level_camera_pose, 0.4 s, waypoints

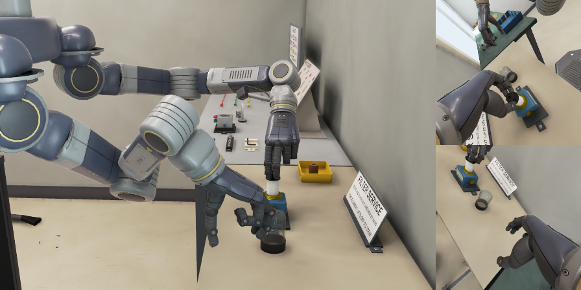R 29 368 706, 1 100 1, 92 -1 39, 66, tips 15 6 124, 24 87 125, 6 88 125, -10 40 66, -22 39 60. L 129 369 1019, -1 100 -1, 17 1 99, 18, tips 15 -30 124, 24 -64 125, 6 -62 125, -10 -43 56, -22 -42 51. Base. Camera 491, 0 28 96, 100 1 0
R507592427501600501592499539066t500500500i500500500m500500500r500500500l500500500 L532592505499600499517501599018t500500500i500500500m500500500r500500500l500500500 B500500500

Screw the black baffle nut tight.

Rl500499499 L532592505500600500478500598030t500506500i500494500m500493500r500500501
